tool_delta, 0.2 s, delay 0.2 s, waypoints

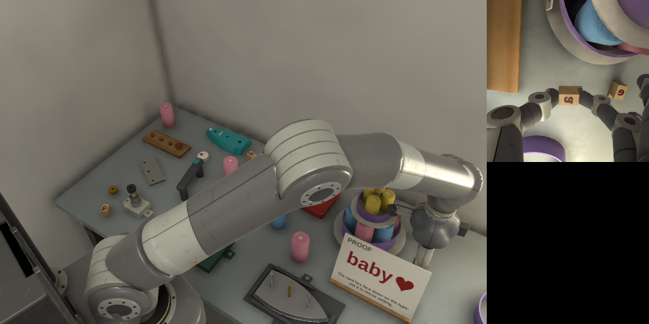R 378 926 605, 3 100 6, 43 -6 90, 22, tips 0 -23 176, 30 100 174, 0 23 178, -30 100 174. Base. Camera 996, -4 70 71, 100 5 0

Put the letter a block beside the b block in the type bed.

R504509417501501500486t500514494i500495502m500478491r500495502
